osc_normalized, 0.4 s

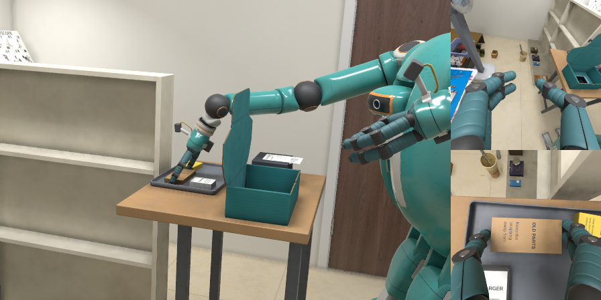R 692 -171 26, 44 -9 -89, -13 -99 4, 119, tips 0 -68 146, 12 67 147, -12 68 148. L 323 529 291, 81 -32 -50, -28 -95 15, 32, tips 0 25 146, 12 -24 147, -12 -24 147. Base. Camera 486 1292 447, 5 -97 -23, -100 -6 5

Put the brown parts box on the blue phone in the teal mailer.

[0.000, 0.000, 0.000, 0.000, 0.000, 0.000, -0.58, 0.000, -0.003, 0.003, 0.000, -0.003, 0.007, 0.000, -0.011, 0.009, 0.000, 0.000, 0.000, 0.000, 0.000, 0.000, 0.49, 0.000, 0.000, 0.000, 0.000, 0.000, 0.000, 0.000, 0.000, 0.000, 0.000, 0.000, 0.000]
